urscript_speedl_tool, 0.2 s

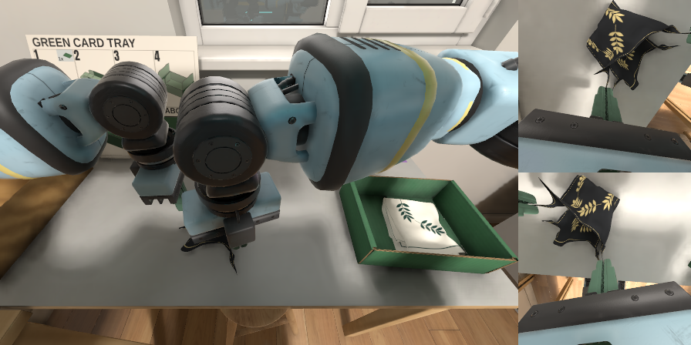R -33 303 144, 0 100 1, 95 -1 32, 2. L -149 316 225, 0 100 0, 6 0 -100, 2. Base. Head 0 46. Camera 1153, 0 72 70, 100 0 0

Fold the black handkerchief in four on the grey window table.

speedl(in_tool([-0.041, -0.028, 0.057, 0.00, 0.00, 0.00]), a=5) # right
rq_move(255) # right
speedl(in_tool([-0.023, 0.030, 0.044, 0.01, 0.00, 0.03]), a=5) # left
rq_move(255) # left
set_base([0.000, 0.000, 0.00])
set_head([0.00, 0.00])
